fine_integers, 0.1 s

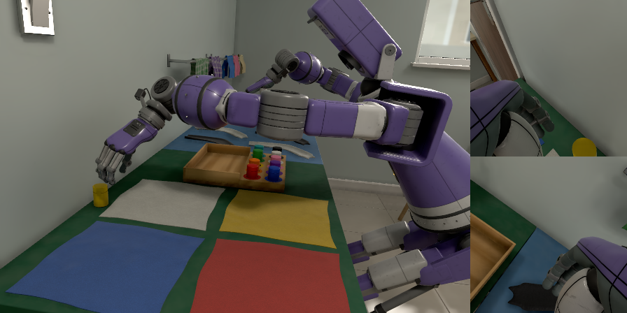R 513 -242 163, 0 0 -100, 100 9 0, 41, tips 15 19 124, 21 75 125, 4 74 126, -13 76 122. L 728 379 97, 33 -6 -94, -23 -97 -2, 44, tips 15 -18 124, 21 -76 125, 4 -76 125, -12 -76 122. Base. Camera 288 1063 385, 21 -93 -29, -97 -23 6
51269,-24192,16282,21191,23165,29,4065,1476,1885,12425,2090,7454,12547,421,7447,12559,-1252,7586,12200,72816,37892,9681,30558,-3641,5298,4357,1534,-1776,12428,2081,-7622,12543,379,-7645,12522,-1240,-7649,12205,0,0,0

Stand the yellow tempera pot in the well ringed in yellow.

51280,-24111,16280,21171,23161,18,4101,1492,1845,12425,2086,7440,12544,424,7450,12557,-1249,7529,12196,73742,37498,9190,30655,-2406,5550,4371,1544,-1752,12429,2077,-7585,12541,383,-7677,12518,-1237,-7663,12205,3,-1,0
